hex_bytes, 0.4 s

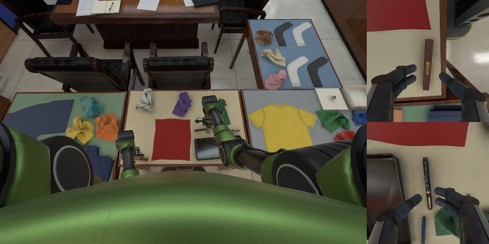R 156 966 339, 0 100 0, -14 0 99, 25, tips 0 -20 144, 12 21 145, -12 21 145. L -307 963 134, 0 100 0, -17 0 -99, 44, tips 0 31 145, 12 -30 147, -12 -30 147. Base. Head 0 69. Camera 1808, 0 93 36, 100 0 0

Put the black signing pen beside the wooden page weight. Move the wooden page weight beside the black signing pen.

8057FD8038058047EDBA38008008008008008008008008008018057F8800800800A30800800800800800800800800800800800800800800
